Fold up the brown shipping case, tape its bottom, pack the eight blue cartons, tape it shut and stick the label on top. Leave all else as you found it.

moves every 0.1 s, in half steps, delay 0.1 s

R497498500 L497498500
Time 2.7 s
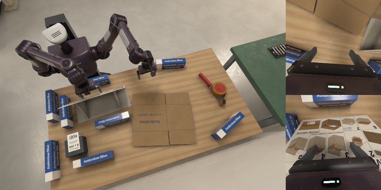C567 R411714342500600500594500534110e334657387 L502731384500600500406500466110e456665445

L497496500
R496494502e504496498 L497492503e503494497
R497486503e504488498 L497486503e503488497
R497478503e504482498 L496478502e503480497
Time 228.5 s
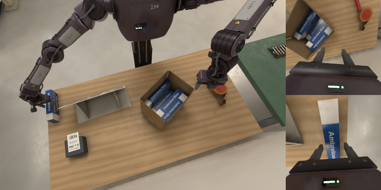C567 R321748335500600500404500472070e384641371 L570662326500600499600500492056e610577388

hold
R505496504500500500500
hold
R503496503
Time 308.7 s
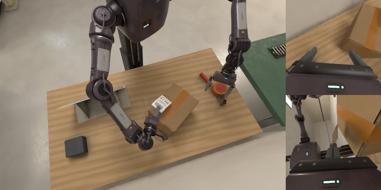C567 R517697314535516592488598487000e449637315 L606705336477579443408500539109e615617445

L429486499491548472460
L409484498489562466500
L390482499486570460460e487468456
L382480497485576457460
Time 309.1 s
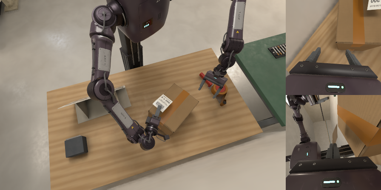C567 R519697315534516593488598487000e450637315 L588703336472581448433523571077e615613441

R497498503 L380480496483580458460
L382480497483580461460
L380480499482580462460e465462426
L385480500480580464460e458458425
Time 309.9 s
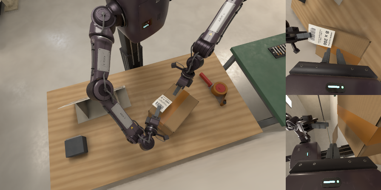C567 R518697314534516593488599487000e450637315 L540695334467586462549551571013e602597415

L481494505495516493500
L495496503498504499500
hold
hold
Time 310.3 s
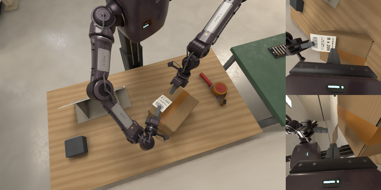C567 R519697314534516593488599487000e450637315 L536695334467587463559550564000e599595412

hold
hold
L502498504
hold
hold
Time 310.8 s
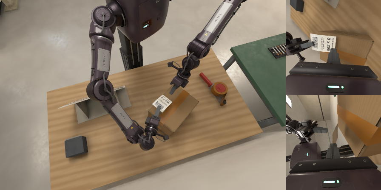C567 R519697314534516593488599487000e450637315 L536695334467587463559550564000e599595412

hold
hold
R508520509 L498520499
R514540514500498500500 L496544492
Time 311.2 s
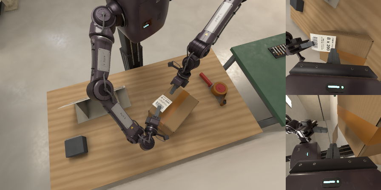C567 R519697314534516593488599487000e450637315 L536695334467587463558550564000e599595412

R512542514500498500500 L491556485e482538468
R507534508 L485556483e479536468
R501528506 L486546489e483532476
R498526506 L490534497e487530482
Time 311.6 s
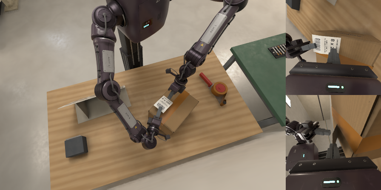C567 R521706316533516593489599488000e456643318 L534707330466587463558550564000e595602406

R497522503 L496526502e492522488
R499520504 L500524503
L503522503
L502518501
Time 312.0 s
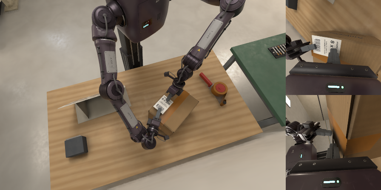C567 R521712316534516593489599488000e459648321 L533714329466587463559550564000e594607403

R499498504
hold
L499510504
hold
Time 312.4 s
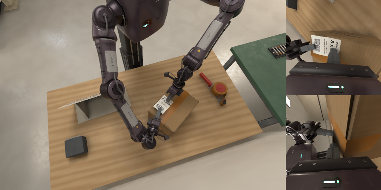C567 R521712316534516593488599487000e460648321 L533714329466586463558550564000e593608403

R499498504500500500514
hold
hold
hold
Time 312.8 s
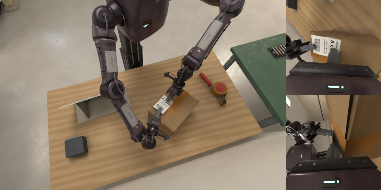C567 R521712316534516593488599487006e460649321 L533714329466586463558550564000e594608403

hold
hold
R497502500499500502500
R489496491
R478492480
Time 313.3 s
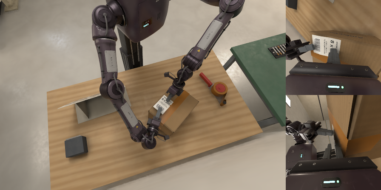C567 R521711316534516593489599487013e460648321 L533714329466586462558550564000e593608403

R468488469
R470486471497504500500
R471490469489516501500 L499510504
R468496466481530505500
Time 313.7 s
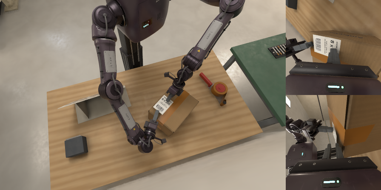C567 R515709310535517592488598487014e458647320 L533714329466586463558550564000e594608403

R462500461474542507500
R460508460470546509486
R476532476473534511500
R497556495479516514500
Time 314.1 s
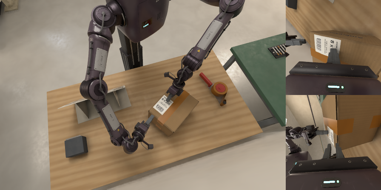C567 R508710302557535574477594473014e442635316 L533714329467586463558550564000e594608403

R509558508486506512500e523480490
R511546512488502508500e506472492 L499510502
R509526518492500507500e499474494 L484510487
R511510519e504484495 L468510469
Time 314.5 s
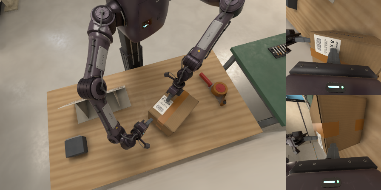C567 R508722301559548564468588464000e444629314 L533714329466586463558550564000e593608403

R508502512e504494498 L455510454
Re506500499 L446510443
L447508445
L449514449
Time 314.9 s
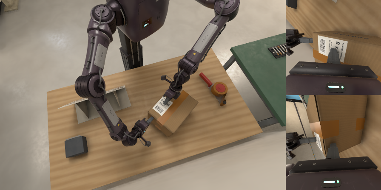C567 R509723303559551563466586462000e444626313 L527714322467587463559549564000e587610397

L448512450
R502500501500500500500 L502500501500500500505
L502500501
hold
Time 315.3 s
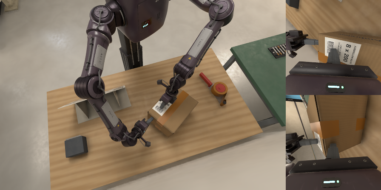C567 R509723303559550564467587463000e444626313 L523714318468588465559548565000e582611394

R499496504
hold
L502500501
L497494497
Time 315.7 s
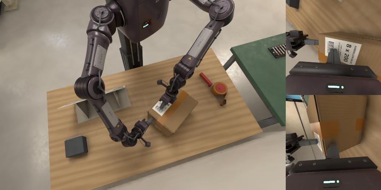C567 R509723303559550564466586463000e444626313 L523714318467588465559548565000e582611394

L490488490
L482490481
L478494480
L483500486
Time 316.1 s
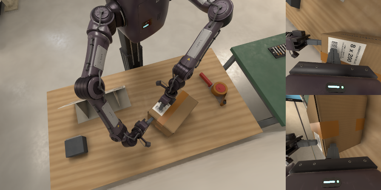C567 R509723303559550564466587463000e444626313 L521713315467588464559548565000e580611393

R501498506 L491506492
L497510500
L500512503
L502508504
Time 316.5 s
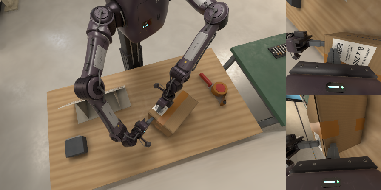C567 R509723303559550564466587463000e444625313 L518714312467588464559548565000e577613391

L502508504
hold
hold
R488484490 L502478504
R474466474 L505448507500500500540
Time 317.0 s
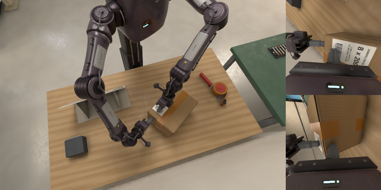C567 R509723303559550564466586463000e444626313 L518714312467587464559549565000e577613391

R475438477 L516420515500500500540
R481416492499500502540 L526408529500500500540e534436528
R484402510499500502540 L535404536499500502540e538434536
R476402527500500500540 L540410540500500500540
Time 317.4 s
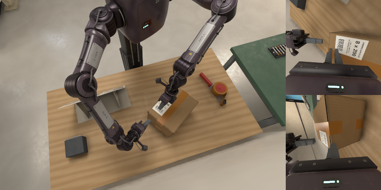C567 R504711297559550563466586463000e437616313 L521699314467588464559548565015e583603395

R469402539500500500540 L536422534500500500540
R459404551500498500540 L528438525500500500539
R455426556500498500540 L516460515
R457462553500498500540 L507482508
